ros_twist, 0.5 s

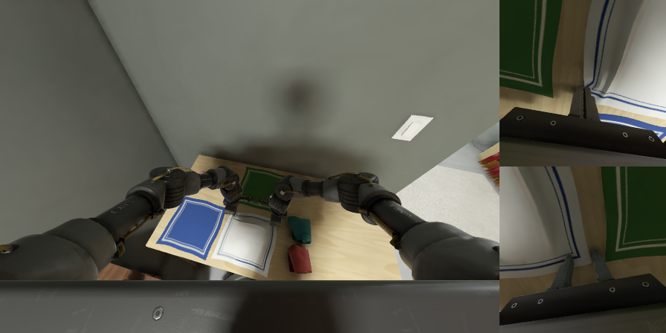R 428 -125 793, -1 1 -100, 97 -24 -1, 35. L 477 81 793, -4 1 -100, -97 24 4, 2. Base. Head 0 52. Camera 125 0 1631, 61 0 -79, 0 -100 0

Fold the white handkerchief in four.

right_twist: {linear: {x: -0.013, y: 0.003, z: -0.002}, angular: {x: -0.01, y: 0.00, z: 0.00}}
right_gripper: {position: 0.011}
left_twist: {linear: {x: 0.000, y: 0.000, z: 0.000}, angular: {x: 0.00, y: 0.00, z: 0.00}}
left_gripper: {position: 0.002}
cmd_vel: {linear: {x: 0.000, y: 0.000}, angular: {z: 0.000}}
head: {pan: 0.00, tilt: 0.00}
